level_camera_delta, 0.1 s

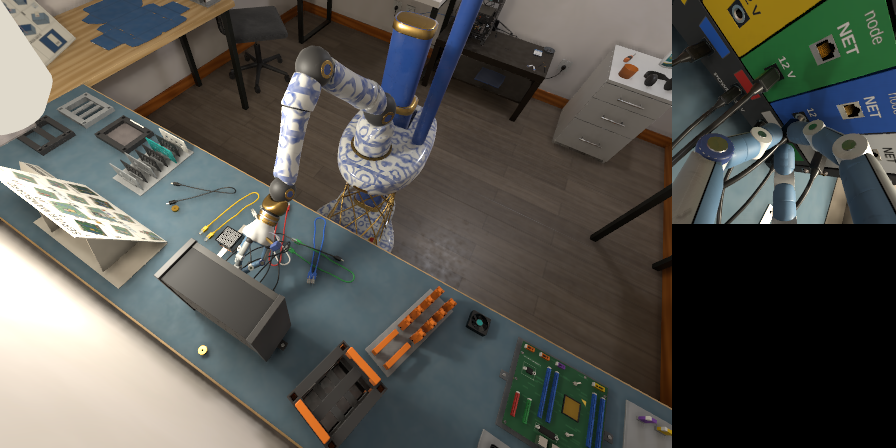R -213 831 353, -44 54 -72, -88 -42 22, 8, tips 0 -11 147, 10 6 147, -11 7 146. Base. Camera 953, 6 85 52, 100 -7 0

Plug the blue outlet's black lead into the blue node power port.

R500500500500500500492t500501500i498499499m500499500 B500500500
